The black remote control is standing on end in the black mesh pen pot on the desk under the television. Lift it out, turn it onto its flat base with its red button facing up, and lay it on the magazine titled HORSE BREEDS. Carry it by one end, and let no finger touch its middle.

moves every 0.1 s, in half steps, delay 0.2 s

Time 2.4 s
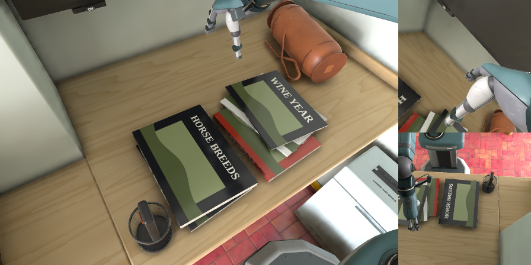C555 R519597383500600500445500584096t515488623i521606624m504606625e585534287

hold
Rm500498500
Ri498500500m500481499
Ri496500500m500456485
Ri495500500m501444462
Ri496500500m502457456
Rm502480467
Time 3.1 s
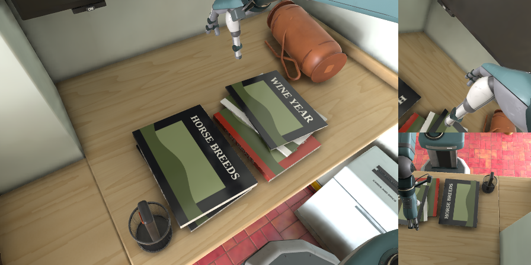C555 R519597383500600500445500584093t515488623i519606624m504586623e585534287

hold
Rm501498493
Rt500501501i500498501m500500495
R497500490499502504500t500511501i500490501
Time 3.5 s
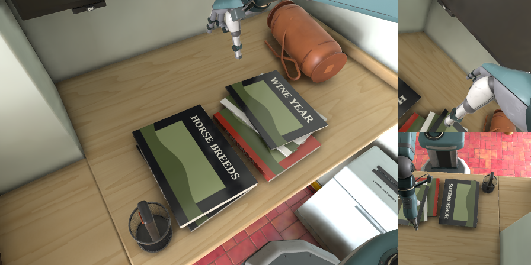C555 R519597383500600500445500584071t515488623i516605624m506544579e585534287

R490502472497506508500t500512501i500491501
R483502451494510511500t500508502i500495501m500500499
R475502436494512515500t500519503i500485503m500500497
R467502421491512519500t500499500i500497500m500499500
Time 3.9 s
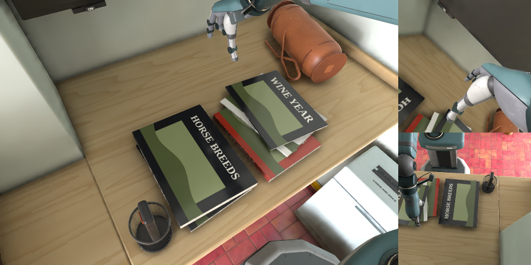C555 R517597379497600499448499585058t515496624i516596625m506544574e586534285

R458502411491512519500m500500501
R454502407489510519500t500491497
R453502405489508519500t500499500i500499500
R453502403489506519500t500518501i500483501m500500498
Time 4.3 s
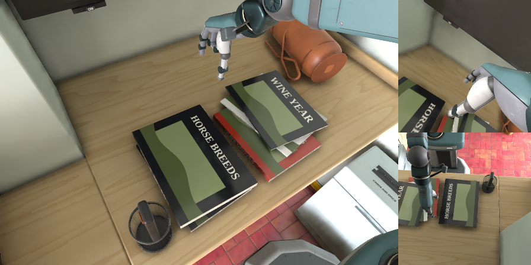C555 R511598365485599495455498589050t515502626i516590626m506543574e589530276

R455502401487504518500t500501500i500501500m500499500
R457502401487504518500t500498499m500499500
R457502401487502518500m500500501
R459502399488502516500
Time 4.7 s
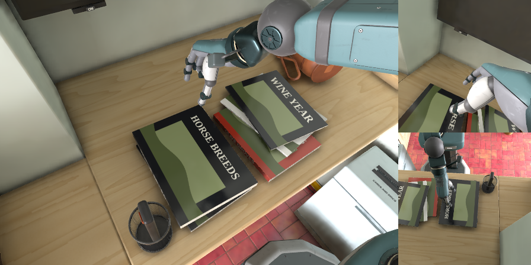C555 R501598345471595488460499591040t515508626i516583627m506544573e593527267

R462502398486500516500
R466504396486500514500
R468504395486498514500
R472506397486498514500
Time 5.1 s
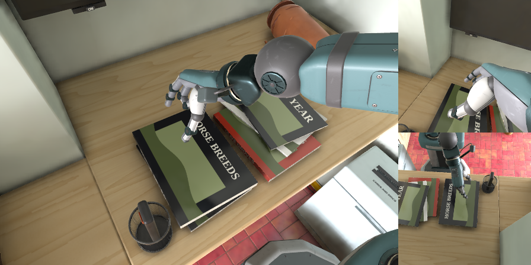C555 R492598321458588479461503592053t515500624i516593625m506543574e597526260

R475506402486498514500
R478508410486496512500
R483510419487496508500
R487512432489496507500
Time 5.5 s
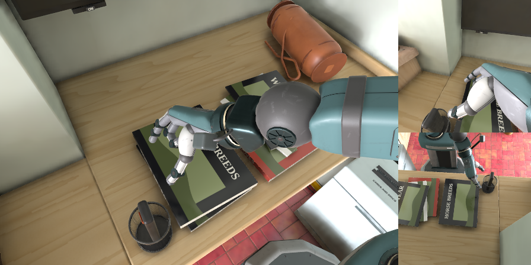C555 R486599301449581470459508591053t515500624i516593625m506543574e602525256

R489512446491496505500
R491514460494498503500
R493516475495498503500
R496512485
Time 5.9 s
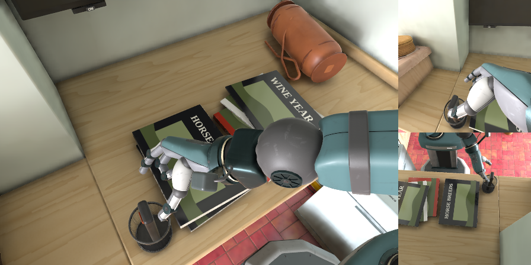C555 R484602288447576463456512589053t515500624i516593625m506543574e603525255

hold
hold
R498502500t500501500i500499500
R494520499t500505500i500495500
R490540497
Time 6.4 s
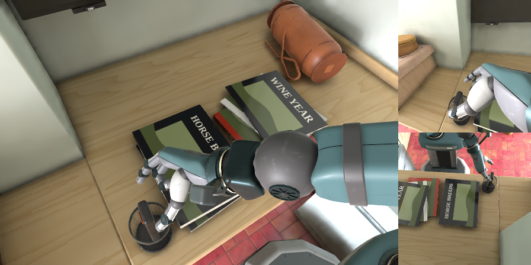C555 R483604285446575462456513589053t515500624i516593625m506543574e603525255

R488550496500498500500t500505500i500495500
R489548494t500505500i500495500
R493536495t500505500i500495500
R494524497t500505500i500495500
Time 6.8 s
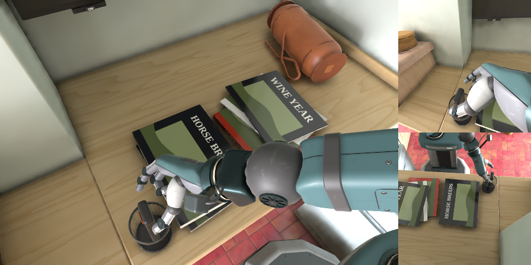C555 R481611285446575462455513588046t515505624i516589625m506543574e598526257

R498512498500500500500t500504500i500495500
Rt500504500i500495500
R500500500t500504500i500495500
Ri500495500
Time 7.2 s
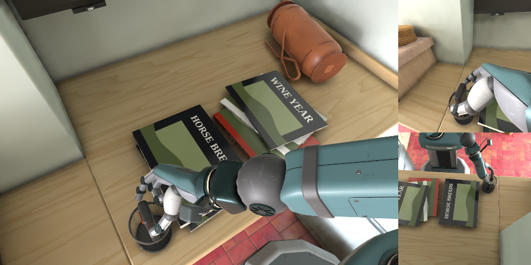C555 R480616284447575461454513588038t515510624i516583625m506543574e594526258

Rt500504500i500495500
R500500500t500504500i500495500
Rt500504500i499495500
Rt500504500i499495500
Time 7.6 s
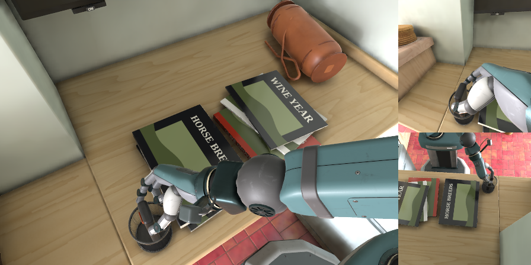C555 R480616284447575461454513588031t515514624i516577626m506543574e594526258

Rt500499500i500499500
Rt500506499i501494499m500500499
Rt501512498i502489497m500500497
Rt501517497i502485496
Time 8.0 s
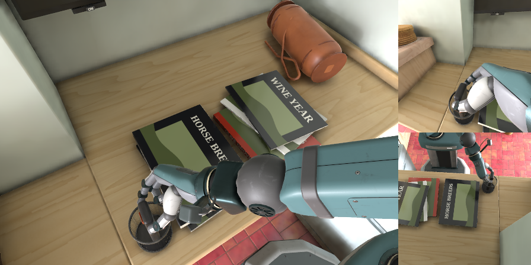C555 R480616284447575461454513588027t515516625i515573626m506543574e594526258

R500498500m500500497
R500484500t501517497i501485497m500500497
R500466500m500500497
R500448500m500500497
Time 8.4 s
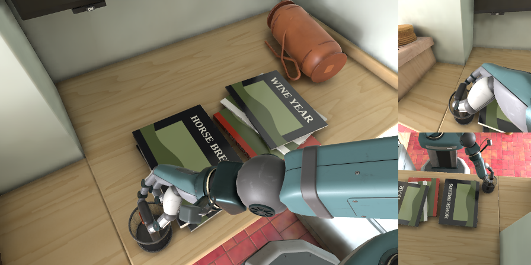C555 R480616284447575461454513588025t515518624i516572625m506543571e594526258

R500436500t502515497i502484496m500500497
R504430501500500502500
R506428501499502504500m500500497
R508432501499504508500
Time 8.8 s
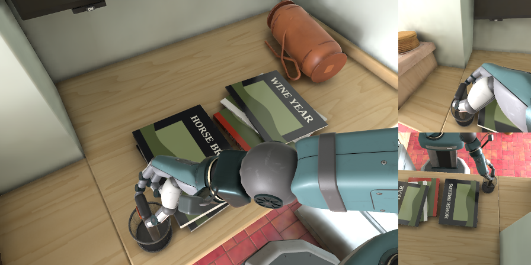C555 R480607284446575461454513588024t515518624i515572625m506544568e599525257

R510440501497506510500t501516498m500500497
R512452504497506508500
R509466507499504506500
R503482506499502504500t501516497m500501499
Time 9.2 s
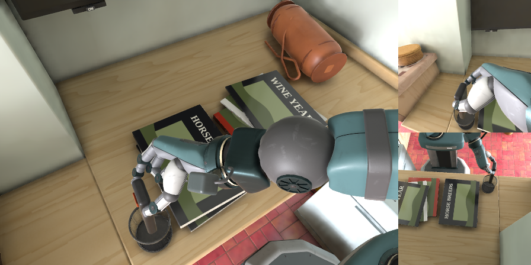C555 R481593284442572462456512589024t515518624i515572625m506544565e607525254

hold
R500500500
hold
R502498502500502502500
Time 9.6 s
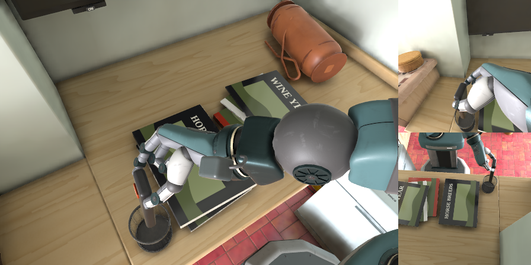C555 R482588285439570463458511590025t515518624i515572625m506544563e609525253

R506488513499506506500
R510480528497510510500
R516480545496516514500
R518488559495522520500
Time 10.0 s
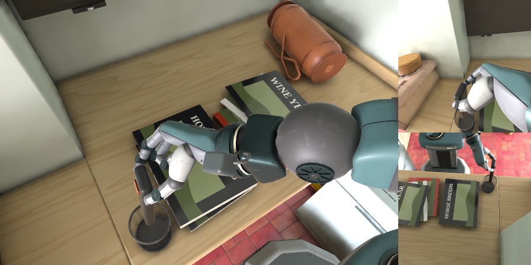C555 R483586287436568464460511591025t515518624i515572625m506545563e610525253

R523500570497526524500
R526508574496526526500
R528518575496526528500
R528528573496526530500
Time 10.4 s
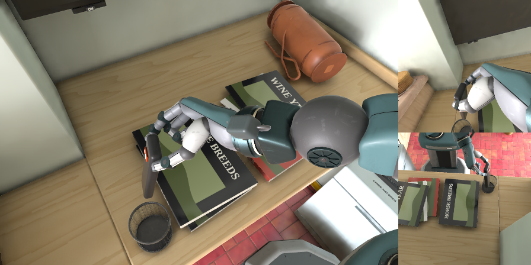C555 R486584300422556473474509596025t515518624i515572625m506545563e612525252

R529540571496524530500
R527550566498522530500
R526558562498520528500
R524562560498518528500
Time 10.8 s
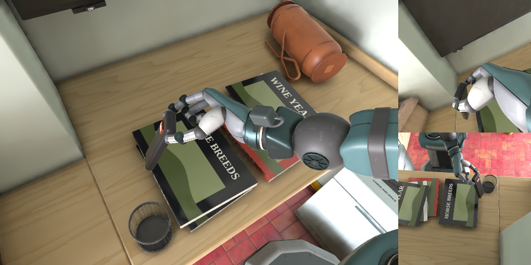C555 R491589313409540485488508599025t515518624i515572625m506545563e609525253

R520566557498516526500
R517568555499514522500
R513564550500512518500
R512560544500510516500
